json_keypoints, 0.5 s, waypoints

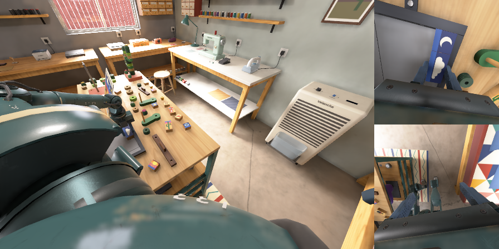R 356 -216 319, 0 0 -100, 0 -100 0, 110. L 252 624 36, 1 0 -100, 96 -27 1, 39. Base. Head 39 44. Camera 93 52 564, 56 46 -69, 64 -77 0
{"right": {"points": [356.0, -216.0, 438.9, 356.0, -151.0, 318.9, 356.0, -281.0, 318.8]}, "left": {"points": [251.0, 624.4, 155.7, 280.5, 616.3, 35.9, 223.3, 632.3, 35.5]}, "base": [0.0, 0.0, 0.000], "head": [0.689, 0.766]}

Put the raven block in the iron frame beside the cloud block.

{"right": {"points": [356.1, -216.0, 438.8, 356.1, -151.0, 318.8, 356.1, -281.0, 318.8]}, "left": {"points": [250.5, 625.3, 168.7, 282.1, 616.6, 49.0, 220.7, 633.7, 48.5]}}
